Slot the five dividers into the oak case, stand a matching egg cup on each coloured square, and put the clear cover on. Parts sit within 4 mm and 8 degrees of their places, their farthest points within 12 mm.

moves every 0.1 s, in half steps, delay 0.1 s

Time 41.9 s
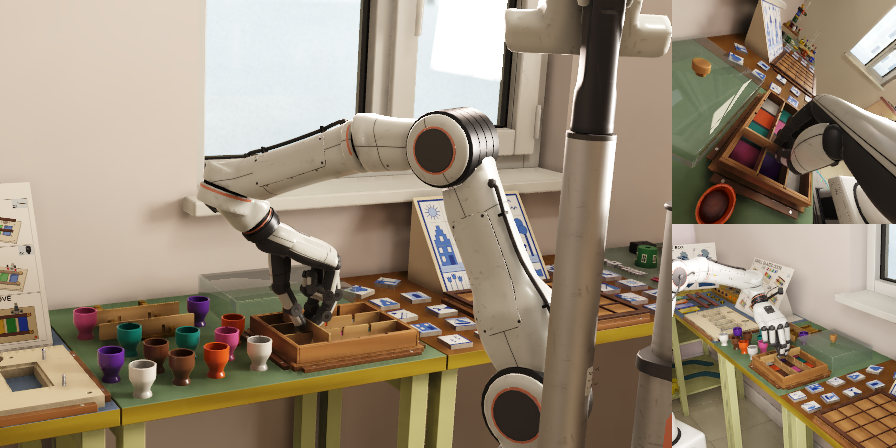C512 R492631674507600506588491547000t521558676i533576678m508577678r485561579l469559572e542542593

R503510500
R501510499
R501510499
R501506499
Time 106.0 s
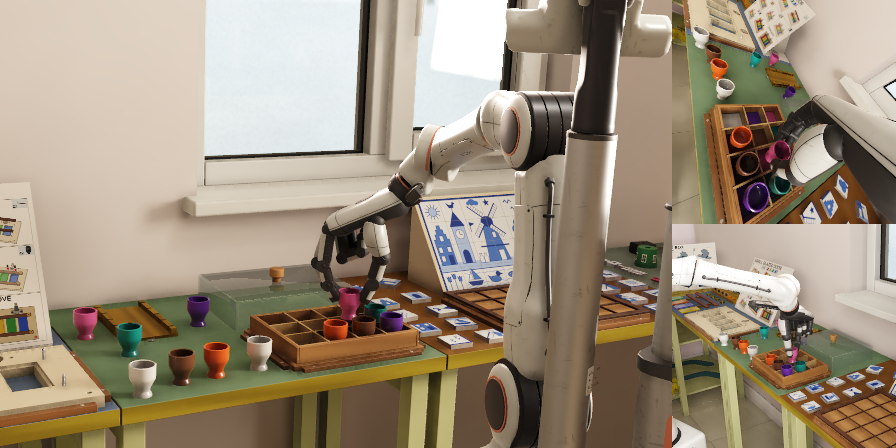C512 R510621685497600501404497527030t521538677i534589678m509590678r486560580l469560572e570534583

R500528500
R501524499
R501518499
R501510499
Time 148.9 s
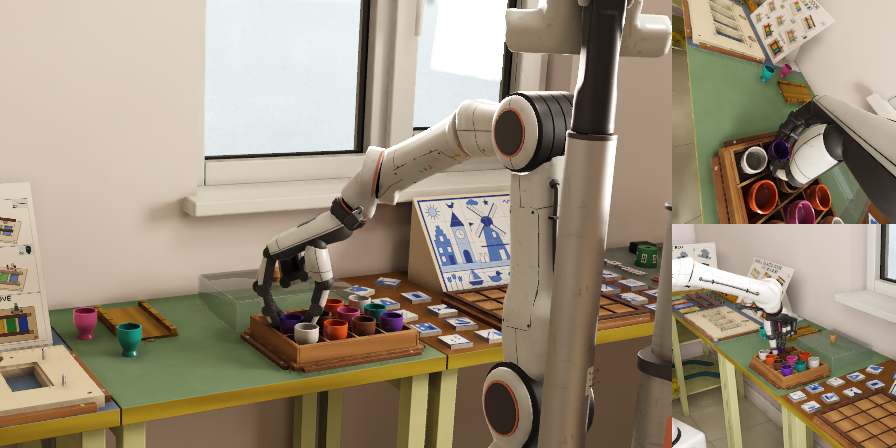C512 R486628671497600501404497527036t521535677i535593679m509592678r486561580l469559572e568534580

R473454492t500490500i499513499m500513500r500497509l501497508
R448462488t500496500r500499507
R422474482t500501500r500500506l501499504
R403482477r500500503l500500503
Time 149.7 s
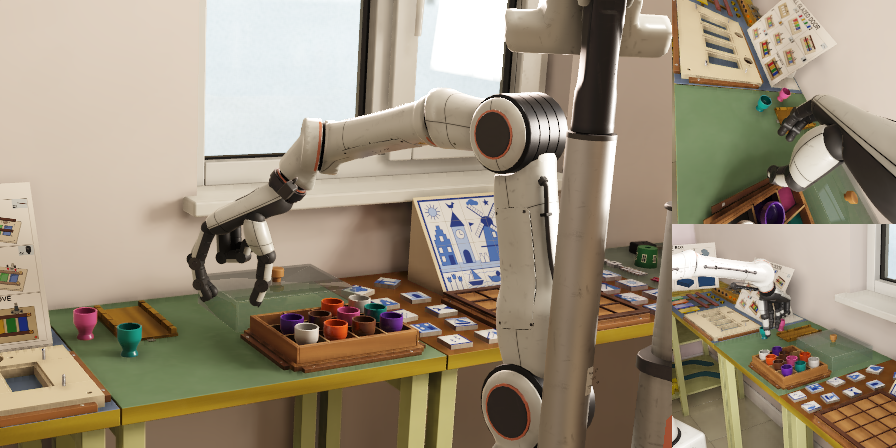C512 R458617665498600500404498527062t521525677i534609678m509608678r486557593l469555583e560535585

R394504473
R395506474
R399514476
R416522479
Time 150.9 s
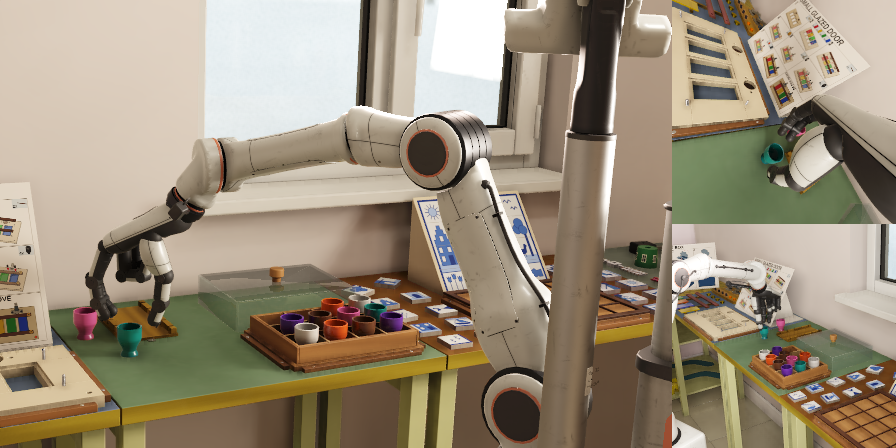C512 R420625656496600500404497527062t521525677i534609678m509608678r486557594l470555584e539543594

R503510500t500505500i500496500m500495500
R503522500
R503526500t500505500i500496500m500495500
R501520499t500504500i500496500m500495500
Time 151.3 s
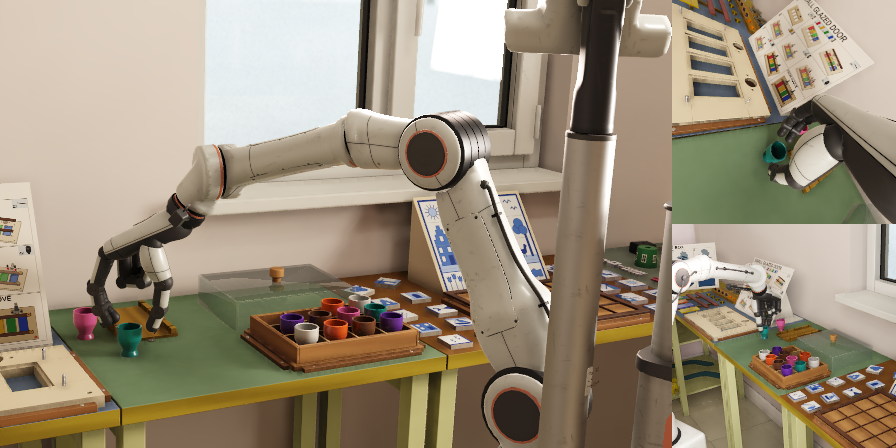C512 R421628656497600500404497527054t521529677i534605678m509604678r486557594l470555584e539543594

R501514499t500504500i500496500m500495500
R501510499t500504500i500496500m500495500
R503502500t500504500i500496500m500495500
Rt500504500i500496500m500495500
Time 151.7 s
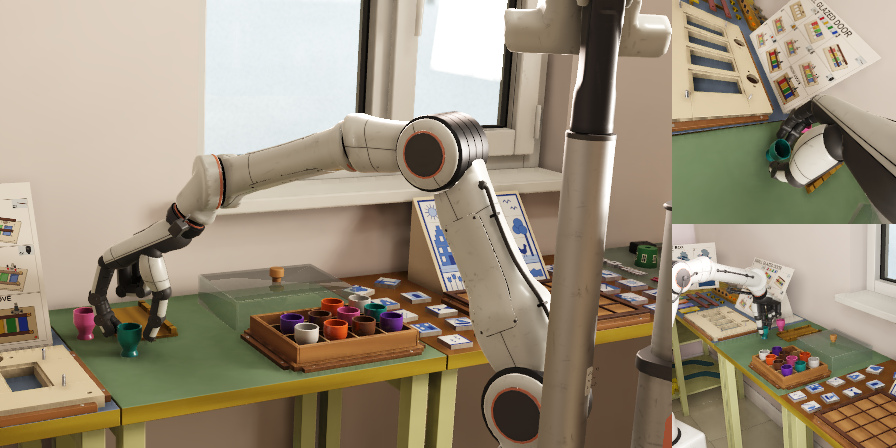C512 R420631656497600500404497527044t522533677i533600678m509598678r486557594l470555584e538544595

Rt500504500i500496500m500494500
Rt500505500i500496500m500494500
Rt500505500i500496500m500494500
R503494500t500505500i500496501m500494500
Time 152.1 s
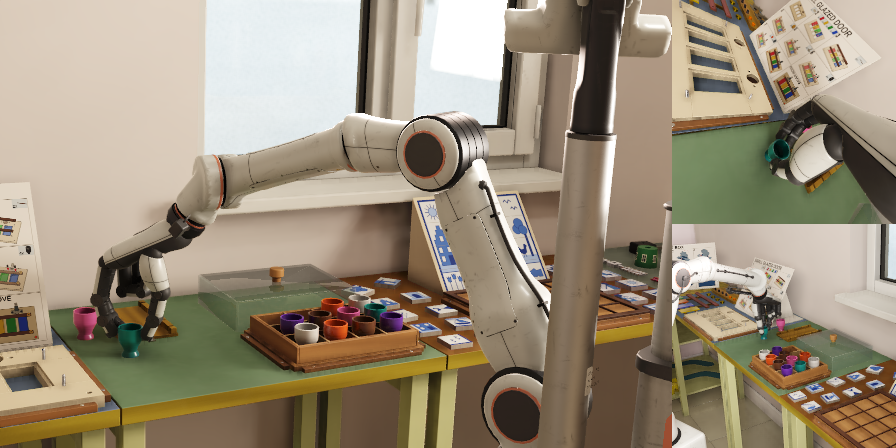C512 R421631656496600500404497527033t522538677i533595678m509591678r486557594l470555584e539544595

R504478502t500501499i500501500m500498499
R510460505t500506498i500499499m500497498r500500499l500500499
R529448514t500512497i499497498m500496497r500500496l501500496
R554452524t500514497i499495499m500494498
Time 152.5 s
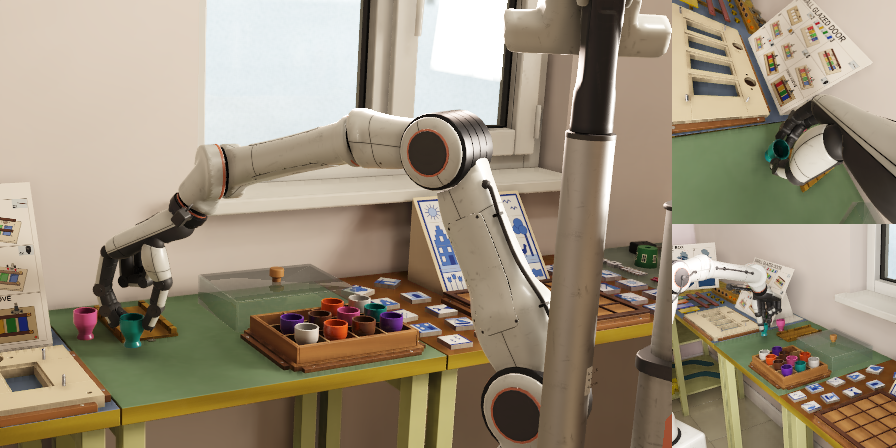C512 R422626657496600501404496527031t522539676i534594678m509590678r486557593l470555584e540543594

R576460536r500500496l501501496
R587470542t501512497r500500496l501501496
R593480545m499493497r500500496
R597488547r500501496l500501497
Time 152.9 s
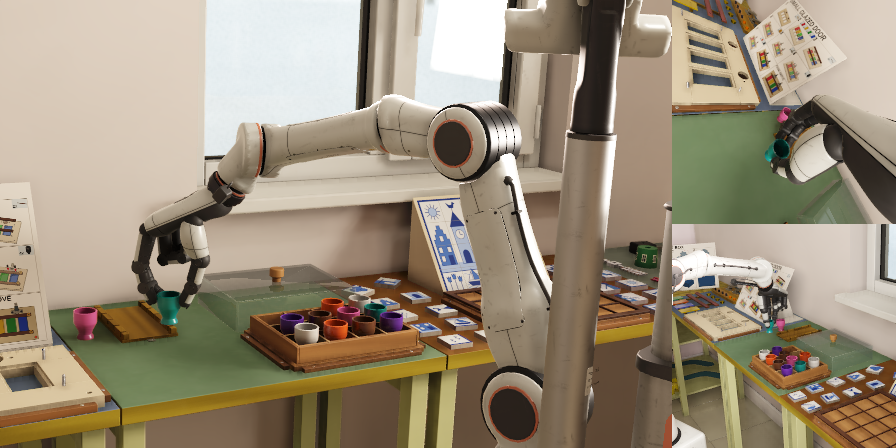C512 R438618665496600501404496527030t522541676i533594678m509590678r486557587l470556578e548539592

R597494547i500494499r500501496l500501497
R597498544
R594500544r499501496l500501497
R596500545
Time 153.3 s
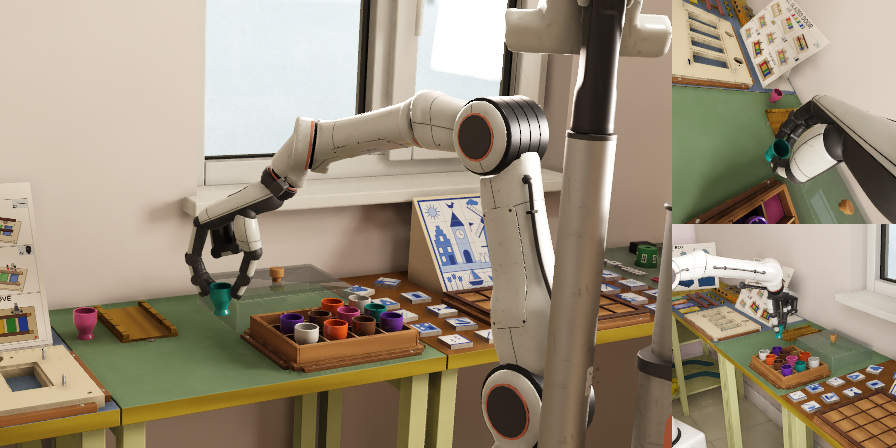C512 R458617674495600501404495527030t522541676i534594678m508589678r486558583l470557575e557537590

R598502546
R594502544r500502498l500501499
R590504542
R582508539
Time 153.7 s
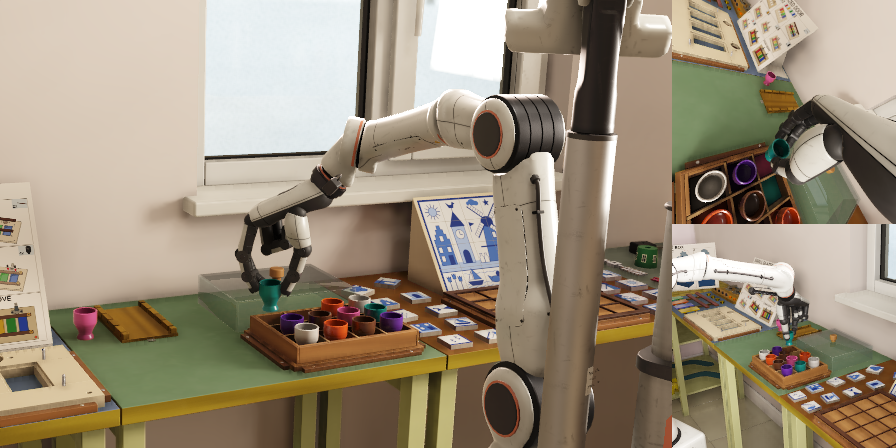C512 R479617684495600501404495527030t522541676i534594678m508589678r486559580l469559572e562536590

R564512531
R544514522
R522508510
hold
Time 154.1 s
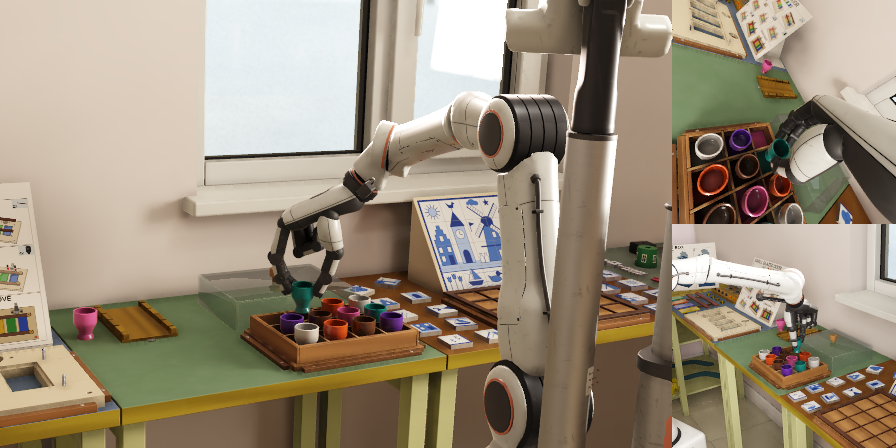C512 R491620690496600501404496527030t522541676i534594678m508589678r486560580l469559572e564536592

hold
hold
hold
R504508502499500501500
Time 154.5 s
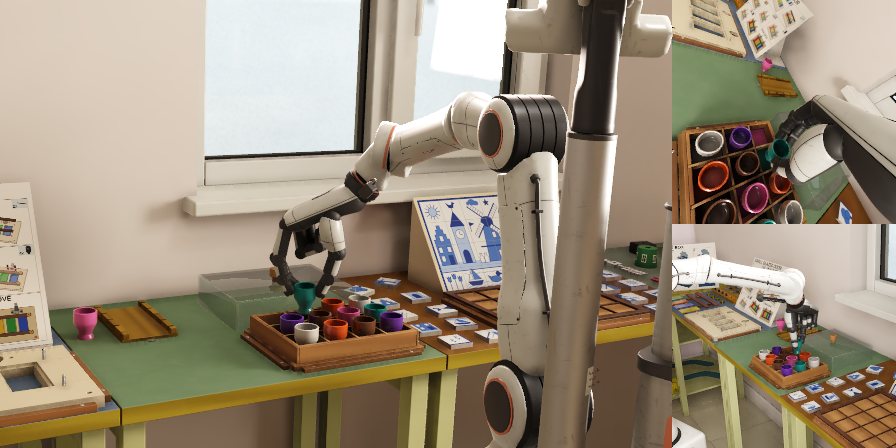C512 R491620690496600501404496527030t522541676i534594678m508589678r486560580l469559572e564536592

R507520505
R506528503499500501500
R503528500
R501524499
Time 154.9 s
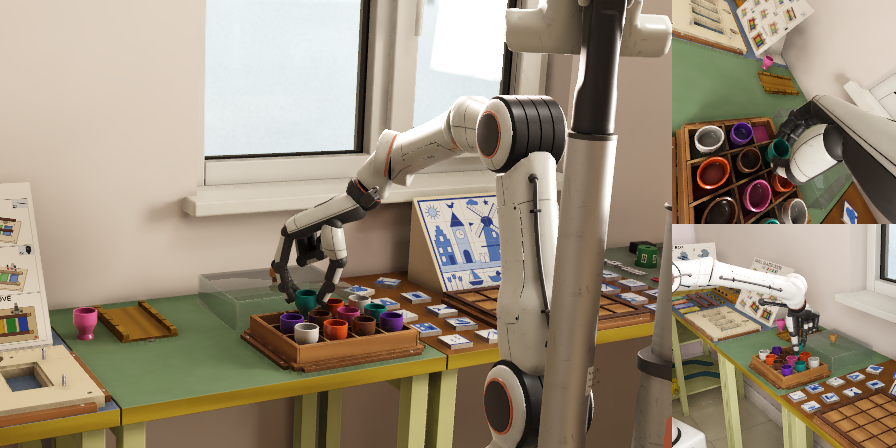C512 R492625691495600500404496527030t522541676i534594678m508589678r486560580l469559572e564537594

R500516500
R501510499
R501506499
hold
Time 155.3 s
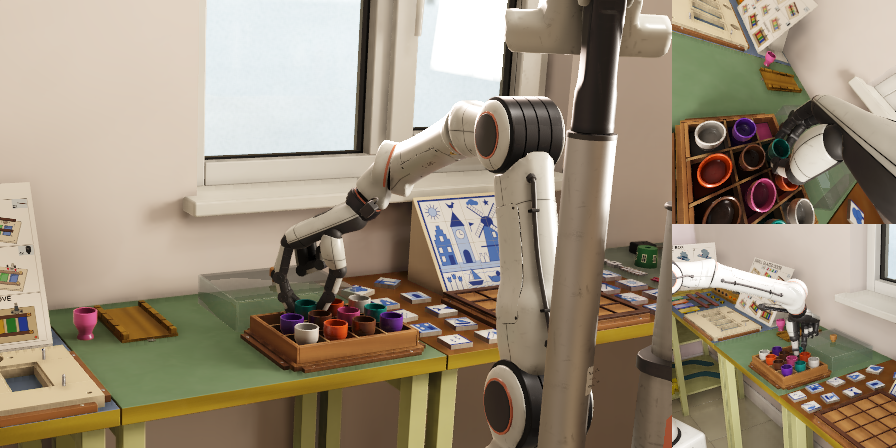C512 R492628691496600500404496527030t522541676i534594678m508589678r486560580l469559572e564537595

hold
R501500499t500505499i499497499m500497499
R501502499t499500500i500499500m500499500
Rt500499500i500501500m500501500
R501500499t500498500i500502500m500502500
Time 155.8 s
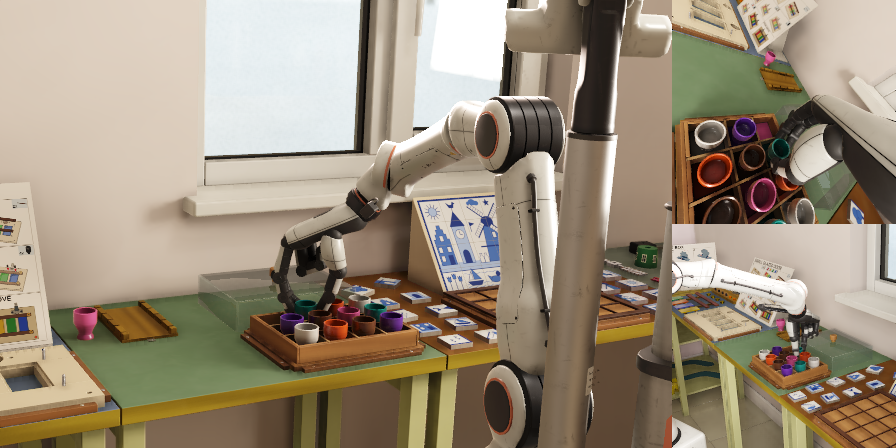C512 R492629691496600500404496527031t522540676i534595678m508590678r486560580l469559572e564537595

R501498499t500497500i500502500m500502500
R501492499t500496500i500502500m500502500
R501474499t500490500i500507499m500511499r500500504l501498504
R496458498t500486500i500512499m500516499r500498505l500498504
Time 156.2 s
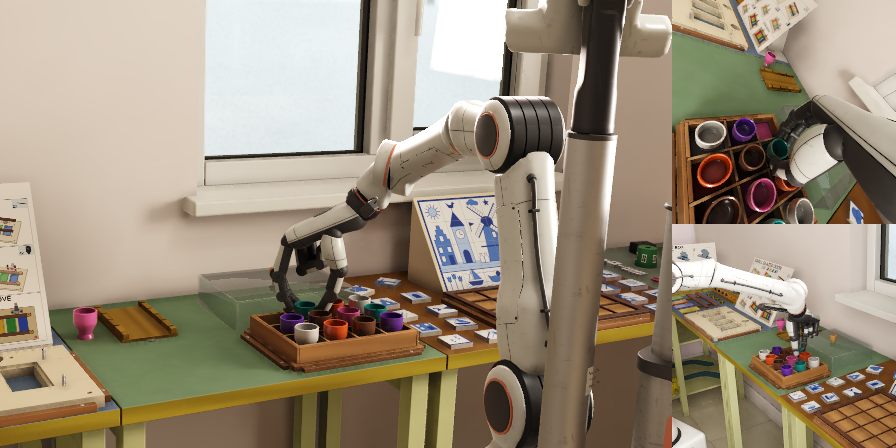C512 R492628691496600500404496527038t522537676i534598678m508593678r486560580l469559572e564537595

R479454495t500490500i499509500m500513500r500497511l501498508
R457462491500502500500r500498508l501498506
R430470485500504500500r500500506l500500504
R410476482500504500500r500500503l500500502
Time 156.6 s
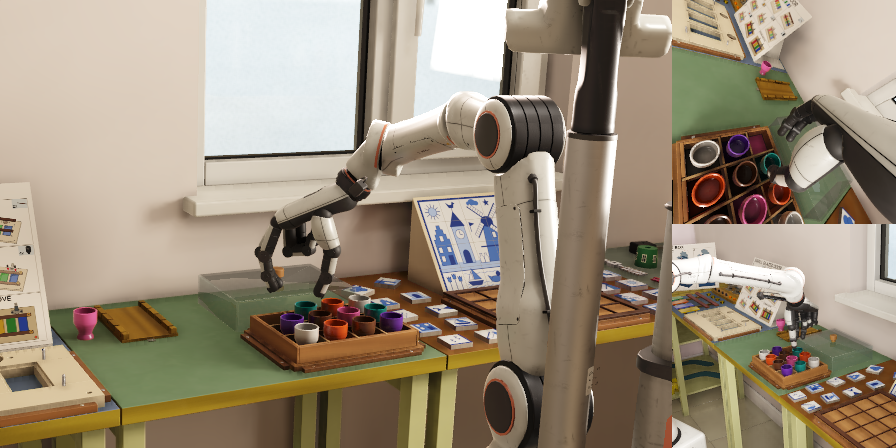C512 R485619690495600500404496528062t521525676i533608678m509608678r486557591l470556581e563537593

R400482480r500500503l500500503
R398486480501504501500
R399492481
R395494480501504501500l501500501
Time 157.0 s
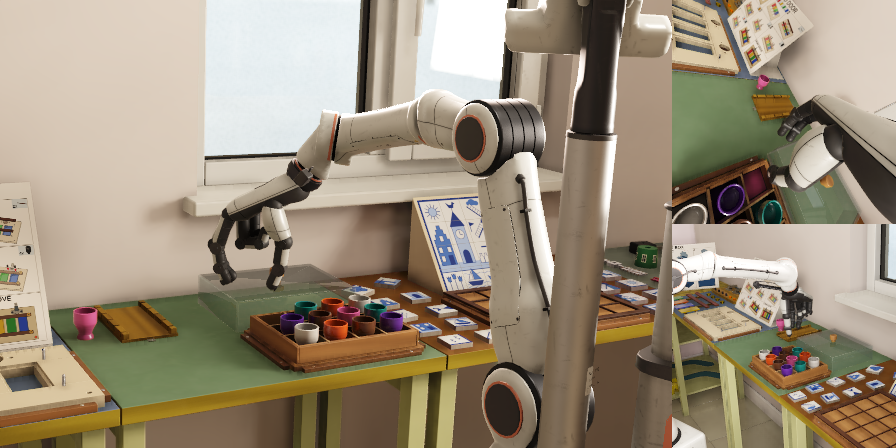C512 R464615686496600499405497531062t521525676i533608678m509608678r486557594l469556584e557538596

R395496480501504501500
R399496478503504503500
R396498478503504503500
R398500480503504503500
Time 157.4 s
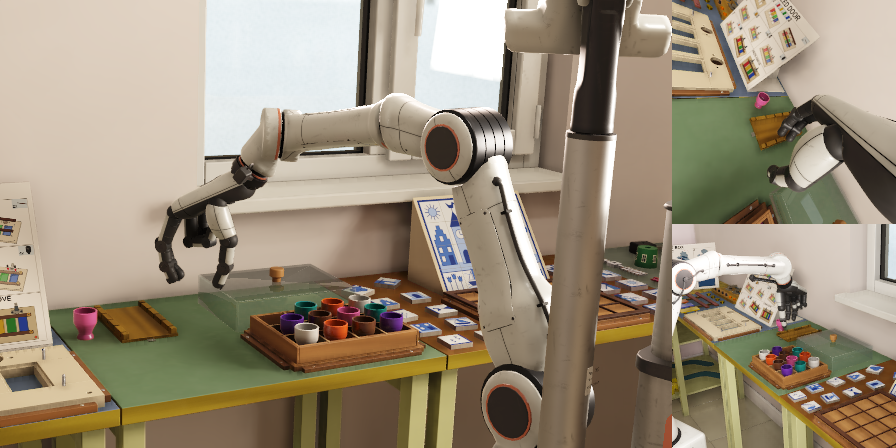C512 R441615682497600500406497534062t521525676i533608678m509608678r486557594l470556585e547542600

R396502481501504501500
R399504481501504501500
R398508480503504503500
R399512481503504503500
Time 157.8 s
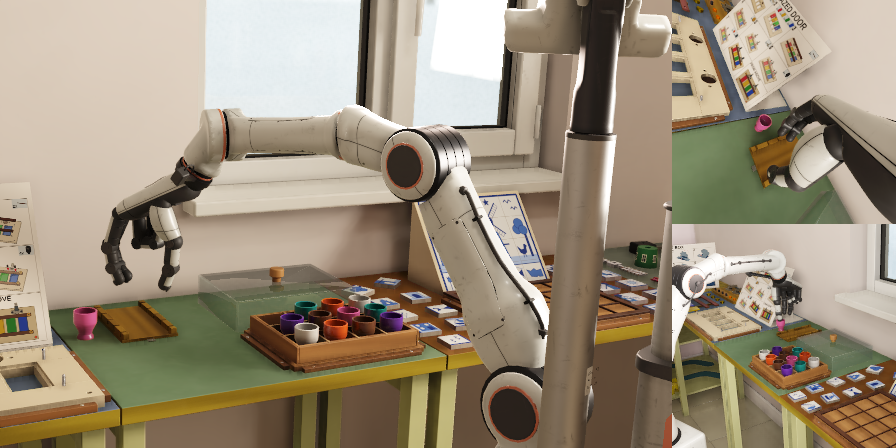C512 R419616678498600500407498537062t521525676i533608678m509608678r486557594l470556585e534549604

R409520483
R426526487501502501500
R448530491
R475530496501502504500
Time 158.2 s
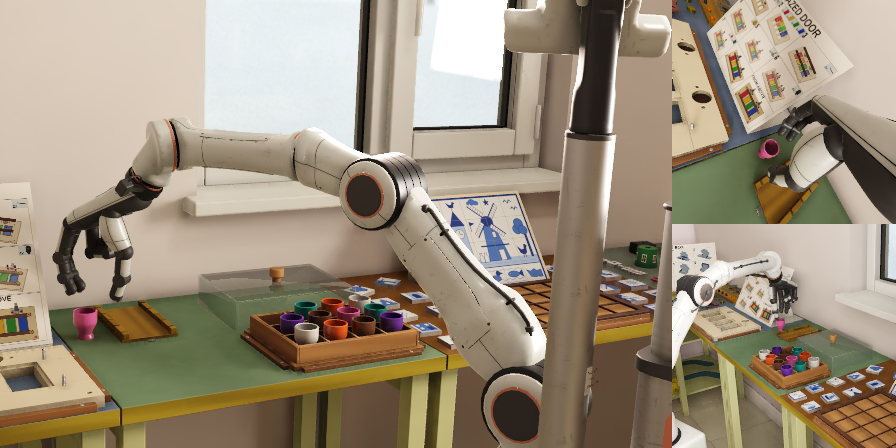C512 R400621674498600500408498538062t521525676i533608678m509608678r486557594l470556585e520561607

R494520500
hold
hold
hold
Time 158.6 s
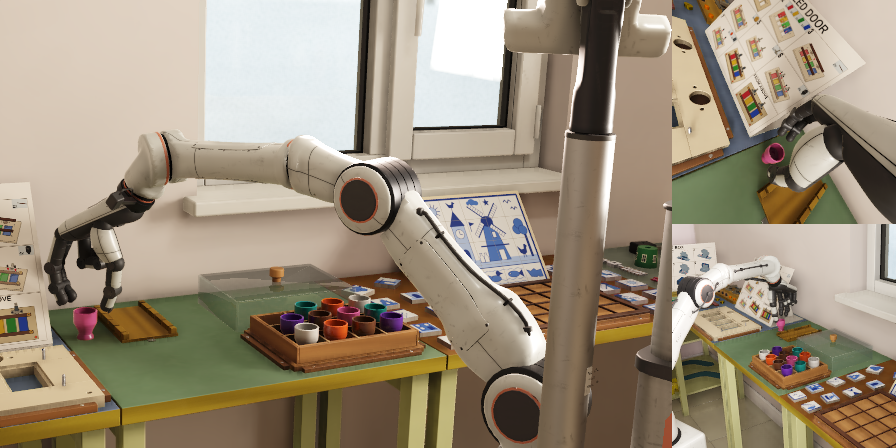C512 R398625674497600501408497539062t521525676i533608678m509608678r486557594l470556585e518562608

hold
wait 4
R501508501t500504500i500495500m500495500
R501520501
R503526500t500504500i500495500m500495500
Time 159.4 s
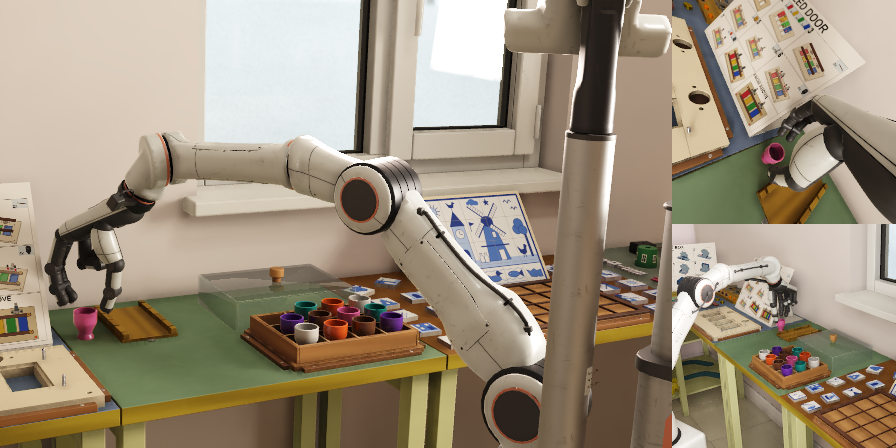C512 R398626674496600501408496539057t522527676i533605678m508606678r486557594l470556585e518562608

R504522499t500503500i500495500m500495500
R503514500t500503500i500495500m500495500
R503508500500500500500t500503500i500495500m500495500
Rt500503500i500495500m500495500
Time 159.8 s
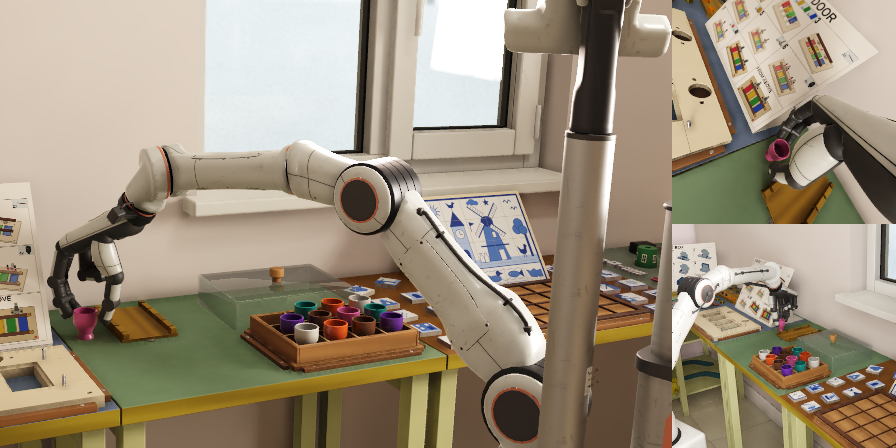C512 R398631674497600501408497539047t522531676i533599678m508599678r486557594l470556585e518562608

R501498499t500503500i500495500m501495500
R501498499t499504500i500495500m501495500
Rt499504500i500495500m500495500
Rt500504500i500495500m500495500
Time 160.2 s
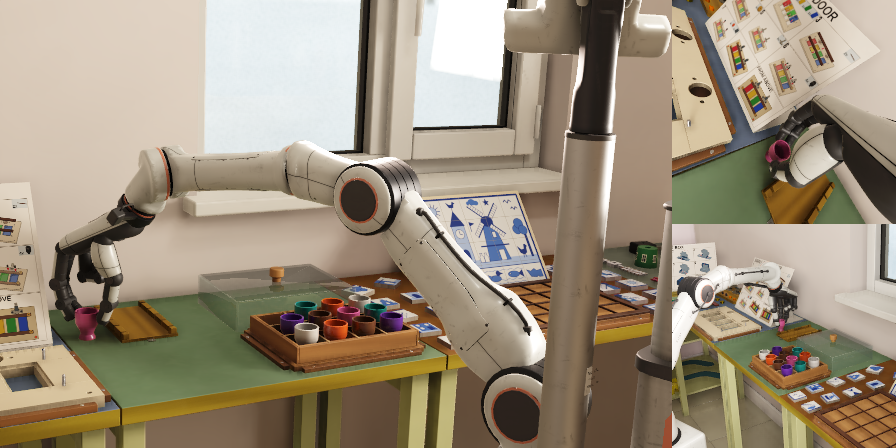C512 R398631674497600501408497539037t521535676i533593678m509593678r486557594l470556585e518563608

R503494500t500504500i500495500m500495500
R506476500t501500500i500499500m500499500
R513458502500498500500t501505499i500498499m500498499r500500499l500500499
R537446504t501510498i499496499m500496498r500500496l500500496
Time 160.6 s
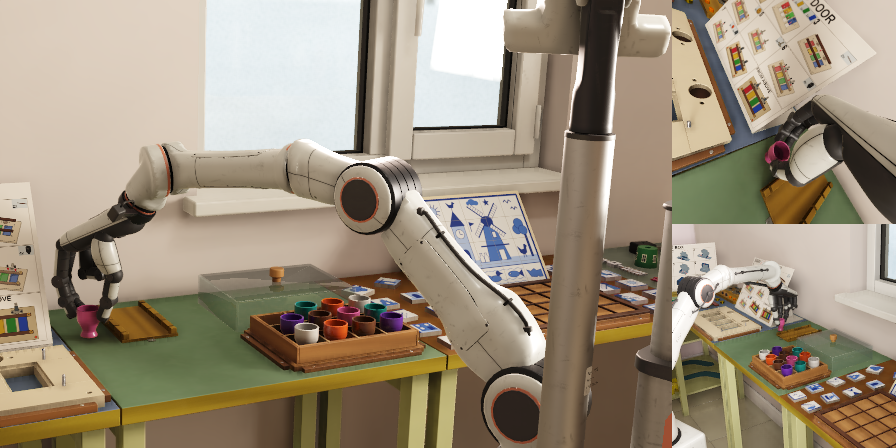C512 R398628674497600501408497539033t521535677i534590678m509590678r486557594l470556585e518562608

R563452507500496500500t501513497i499494498m499495497l501500496
R589460511500496500500r500500496l501501496
R603470512499496499500t500513497i499493498m500494498r500500496l501501496
R608482512499496499500r500500496
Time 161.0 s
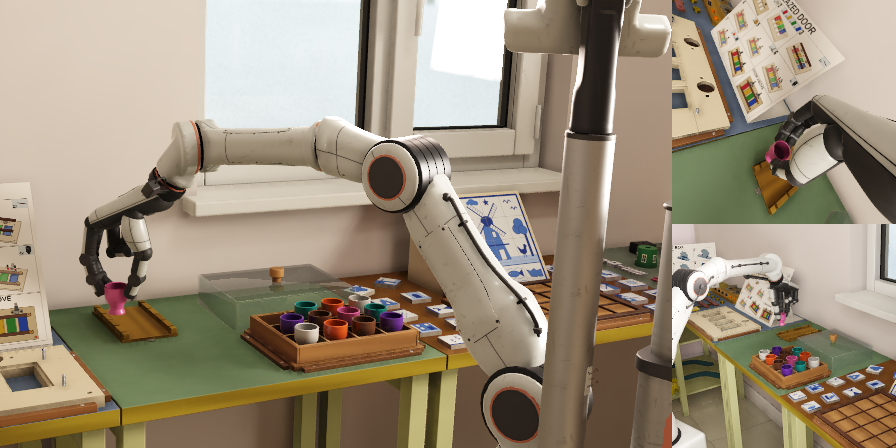C512 R413619676496600502407496536030t522538676i534589678m508589677r486557589l470557580e528554605

R608488512499494499500t500512498r500501496l500501497
R608494512499494499500r499501496l500501497
R610496513499496499500
R610498513497496497500r499501496l500501497
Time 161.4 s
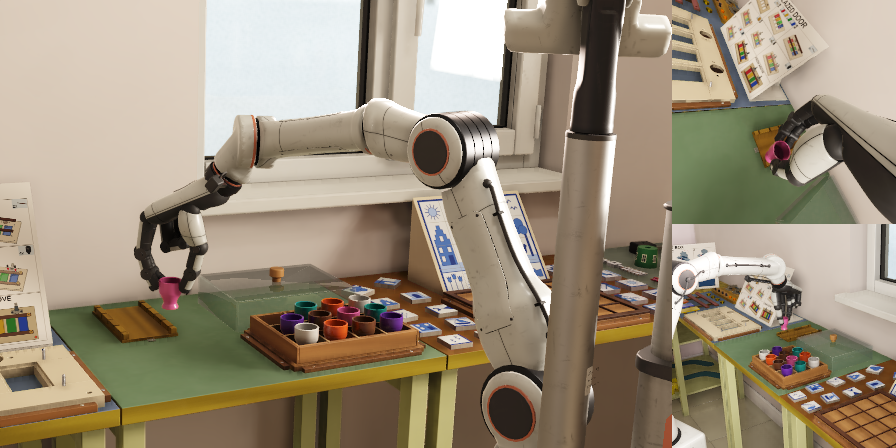C512 R436617679495600502406495533030t521537676i534589678m509589678r486558584l470558575e543544600

R608500512497494497500
R608502512
R608502512500496497500t501513497r500502498l500501499
R603504512500494497500
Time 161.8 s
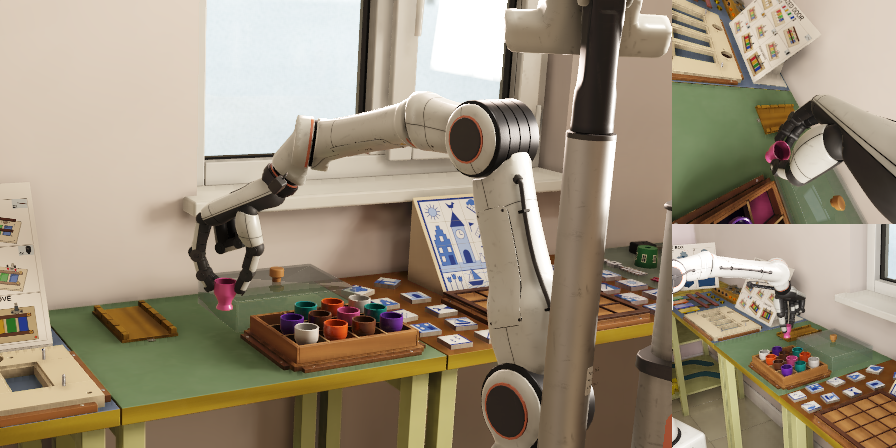C512 R459617681495600501405495530030t521537677i534589678m509589678r486558581l469559573e555538594

R596508510497494497500
R575512508
R554512505
R527508503
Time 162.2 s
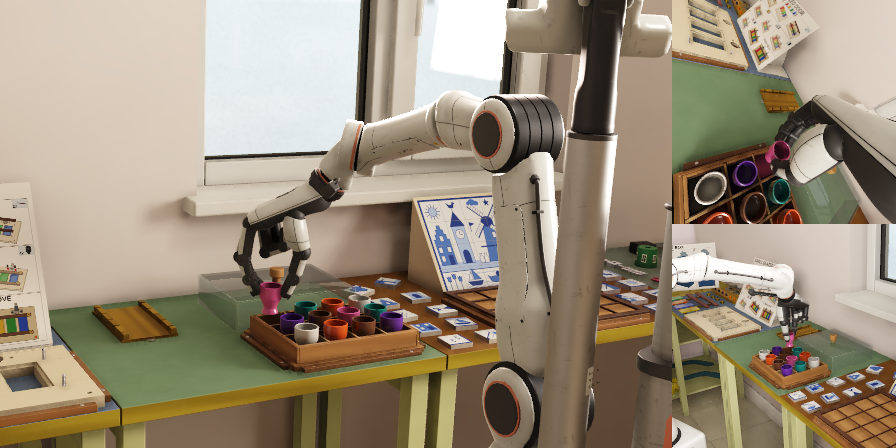C512 R477619683495600501404495527030t521538676i534589678m509589678r486560580l469560572e562536590

hold
hold
hold
hold
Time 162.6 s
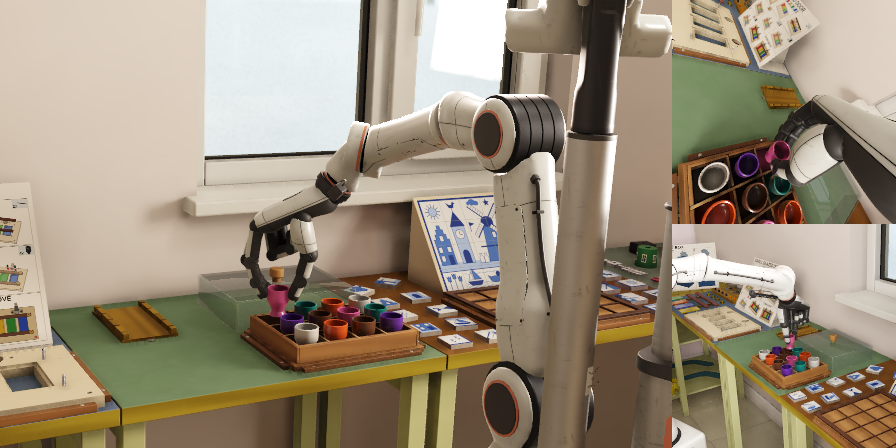C512 R479620684496600501404496527030t521538676i534589678m509589678r486560580l469560572e562536590

R503498500500498500500
R501504499
R500516500500500500500
R499524499
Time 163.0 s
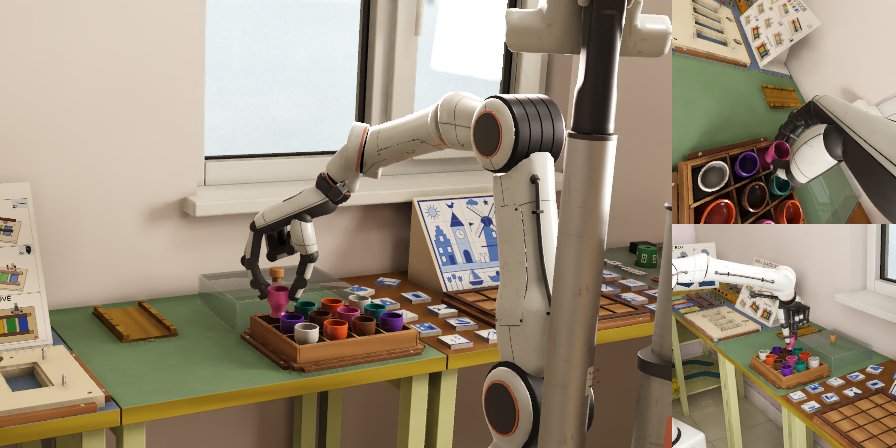C512 R479621684496600501404496526030t521538676i534589678m509589678r486560580l469560572e562536590

R500528500
R501524499
R501520499
R501514499
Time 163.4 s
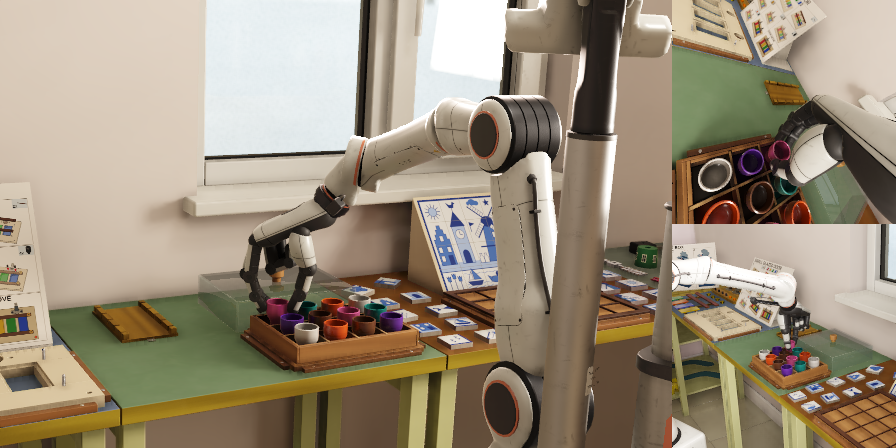C512 R479627684497600500404497527030t521538676i534589678m509589678r486560580l469560572e561537592

R501508499
R501504499
hold
hold
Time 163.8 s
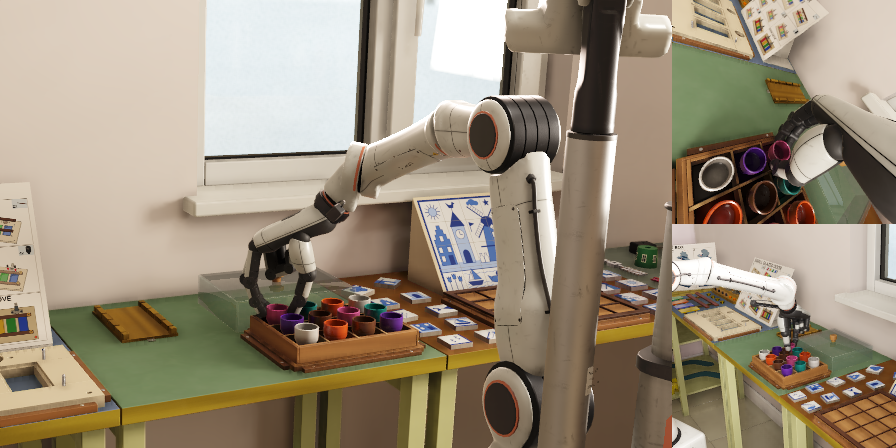C512 R479629684497600501404497527030t521538676i534589678m509589678r486560580l469560572e561537592

Rt501506499i499496499m500497499
R501500499t500499500i500499500m500499500
Ri500501500m500501500
Rt500498500i500502500m500502500
R501498499t500498500i500502500m500502500
R501490499t500497500i500503500m500503500
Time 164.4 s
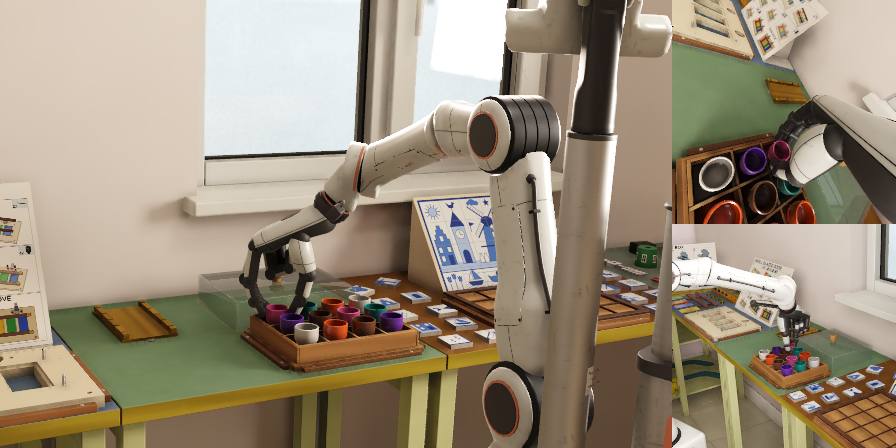C512 R479629684497600501404497527033t521536676i534591678m509591678r486560580l469560572e561537592

R501470501500502500500t500493500i500509500m500509500r500500504l501497503
R501450504500506500500i500508500r500498505l500498504
R500442521501512501500t501499500i500505500r500496506l501497508
R498446545501518501500t501502500r500498508l500499505
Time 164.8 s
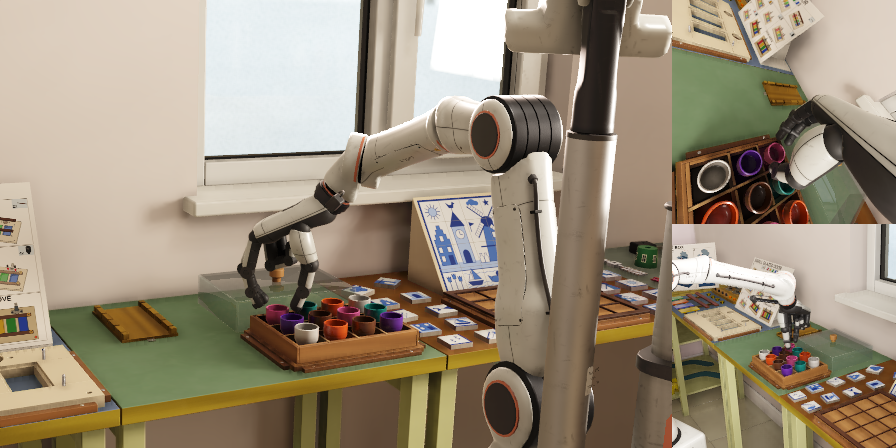C512 R479623684497600500404497529047t521530676i534599678m509599678r486559583l469557575e562536591

R497460573500524500500
R494474597500528500500r500501505l501500502
R494488609500530500500r500500503l501500502
R494496609501530501500r500500503l501500502
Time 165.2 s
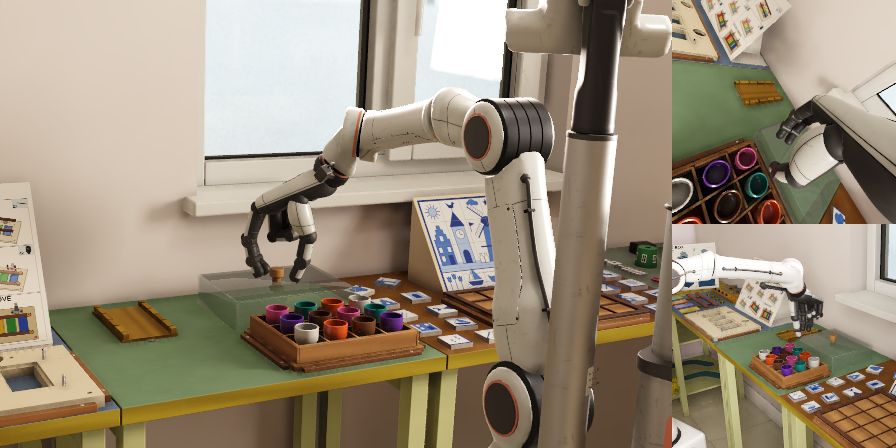C512 R478614699497600501411497545047t522532676i534600678m509600678r486557591l469556581e559539598

R494500600504528502500l500500502
R496504588504524502500l500500502
R496508561504518502500
R498512537504512502500l501499501
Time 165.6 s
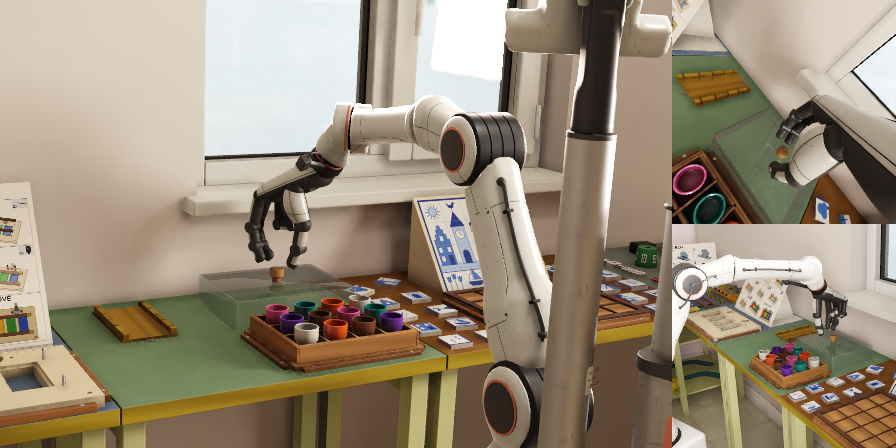C512 R477614721497600501421497562047t522532676i534600678m509600678r486557594l469556583e553546611

R499508514
hold
hold
hold
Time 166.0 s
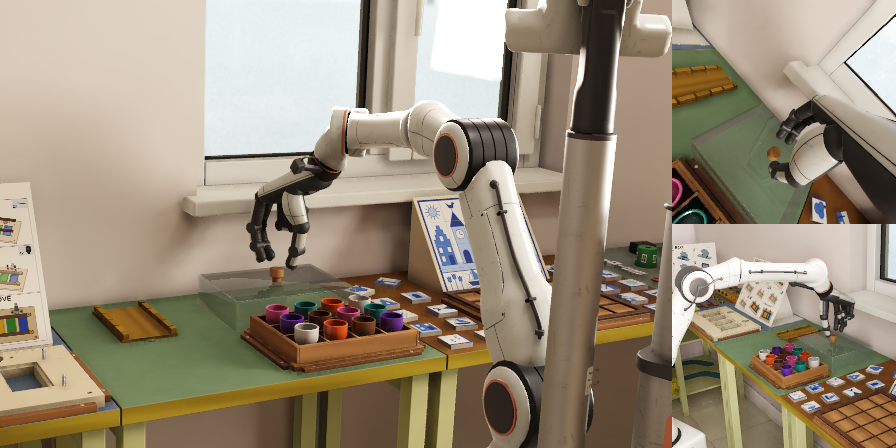C512 R477616726496600502425496566047t522532676i534600678m509600678r486557594l470555584e552547614

hold
hold
R499498496
hold
hold
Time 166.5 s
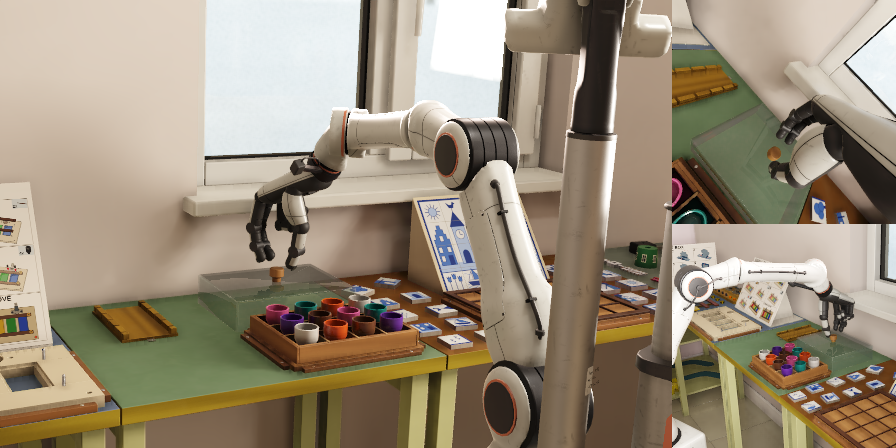C512 R476616726496600503425495566047t522532676i534600678m509600678r486557594l470555584e552547613

hold
R501512499t500504501i500494500m500494500
R501524499
R501528499t500505500
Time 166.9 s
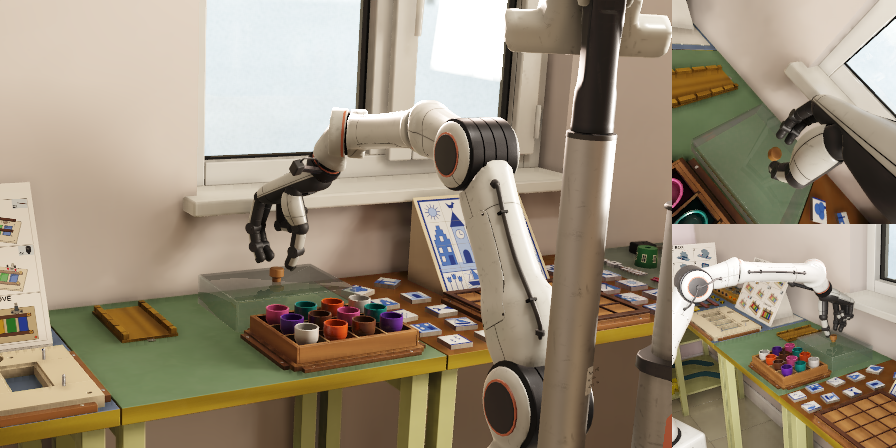C512 R476617726496600503425495566044t522533677i534599678m509599678r486557594l470555584e552547613

R501522499t500504499i500498499m500498499r500500499
R501516499501500499500t500502500i500500499m500500499
R501512499i500501500
Rm500501500
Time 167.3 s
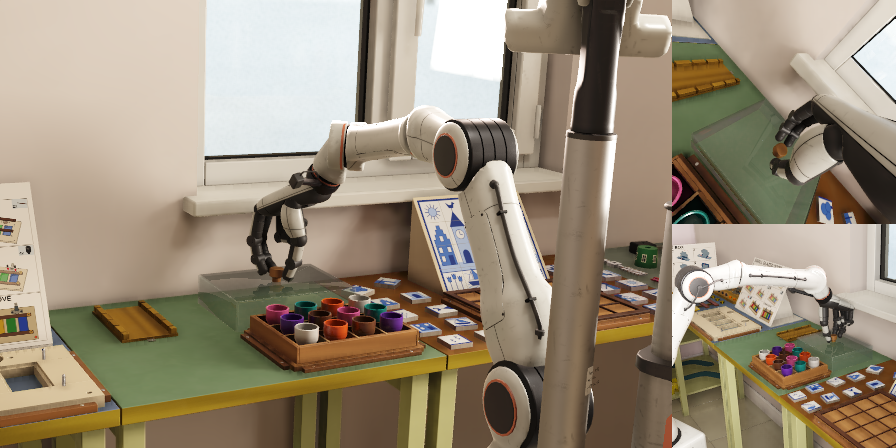C512 R476622726496600503425496566034t522538677i534594678m509594677r486557594l470555584e552547614

hold
hold
Rt499504500i500497500m500498501
Rt499507500i500495500m500496501
Ri500495500m500495500
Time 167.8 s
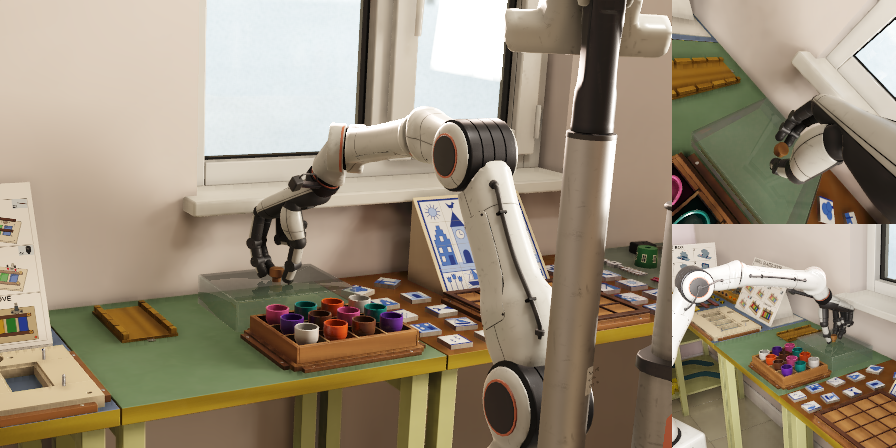C512 R476623726497600503425496566032t521540677i534593678m509594678r486557593l470555584e552547614

Rt500506500i500495500m500494500
Rt500501500i500495500m500494500
Rt500501499i500495500m500495500
Rt501508498i499497499m500497499
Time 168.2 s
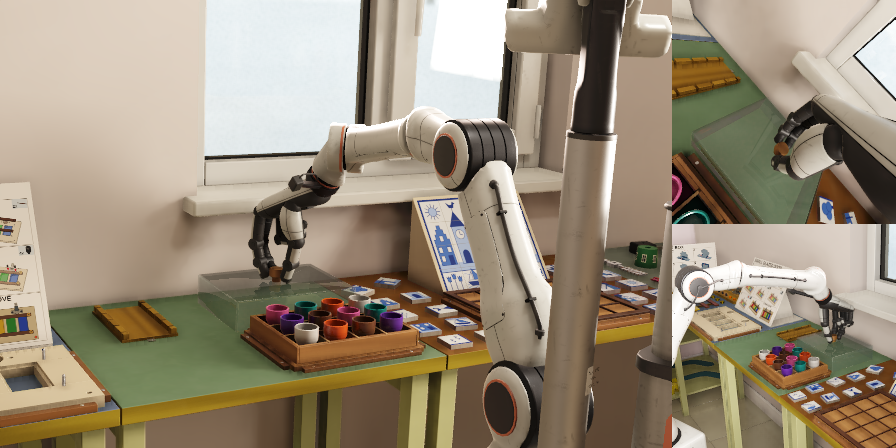C512 R476623726497600503425496566022t521544677i534588678m509587679r486557593l470555584e552547614

Rt502522493i498493497m499493496r500501497l500501497
Rt504533489i498488496m499488494r500500496l501500496
Rt504535487i498485495m499485493r500500496l501501496
Rr500500496l501501496
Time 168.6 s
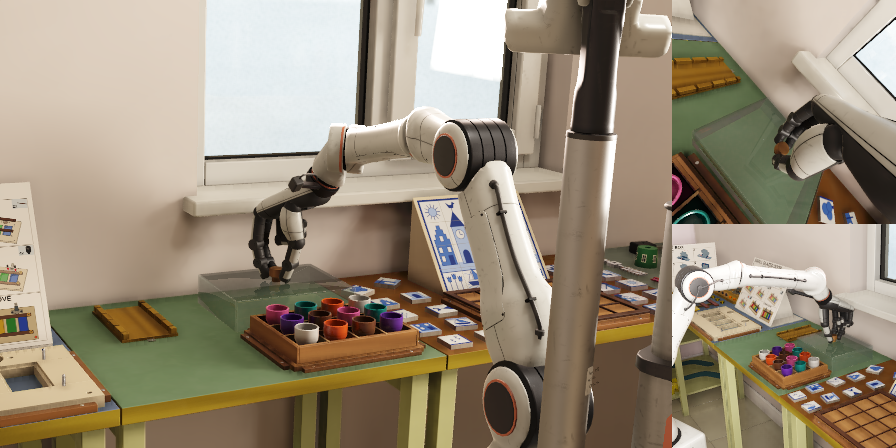C512 R476623726497600503425496566018t521548676i534587678m509586678r486557590l470556581e552547614

Ri497484494r500500496
Rr500501496l500501497
Rr500501496l500501497
hold
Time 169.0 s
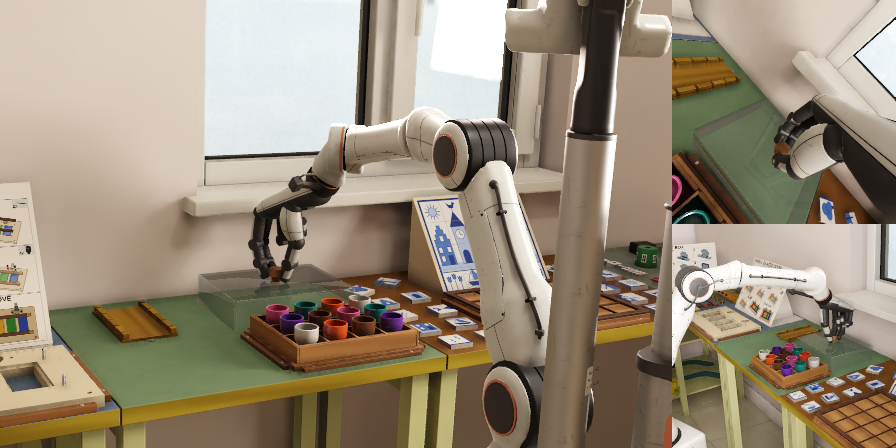C512 R476623726497600503425496566017t521548676i534586678m509586678r486557585l470557577e552547614

R501496499r499501496l500501497
R501492499
R501476499
R502458496r500502498l500501498
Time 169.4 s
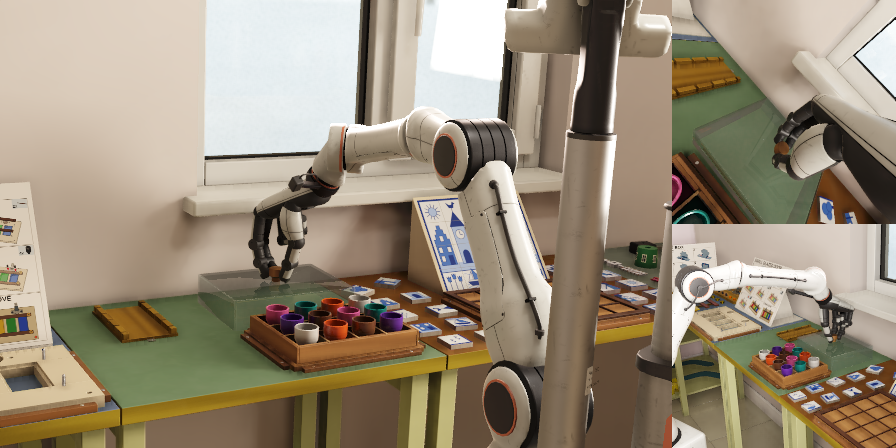C512 R476623726497600503425496566017t521548676i534586678m509586678r486558581l469559574e552547614

R505442493
R509430486
R517428474
R524436461
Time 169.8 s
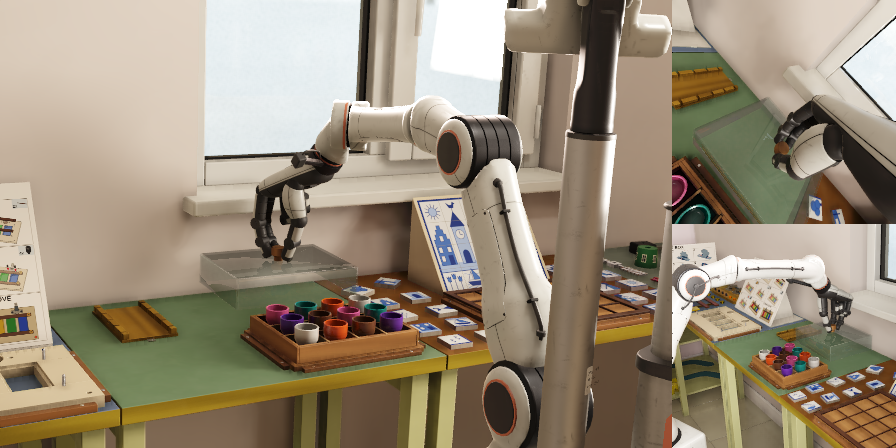C512 R478611724496600503425495566017t521548676i534586678m509586678r486560580l469560572e553546612

R535448446r499501499
R546458431
R549472420
R554484413
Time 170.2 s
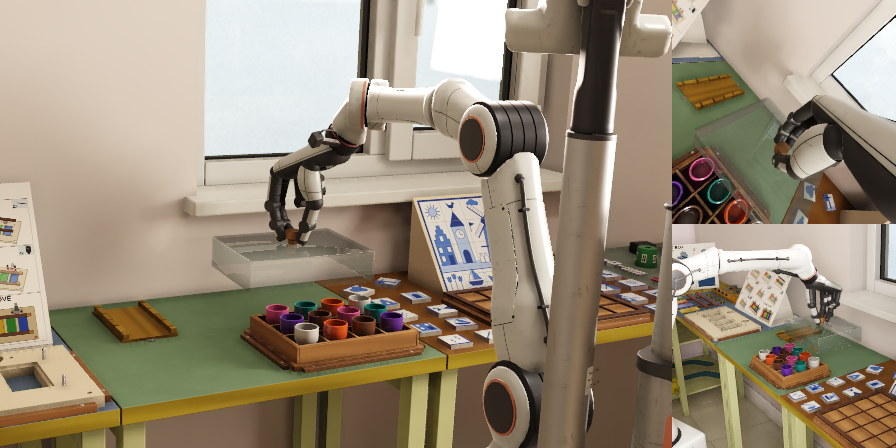C512 R486601711496600504425495566017t521548676i534586678m509586678r485561579l469560572e559539600

R556494413
R556502413
R552512420496498498500
R546518428
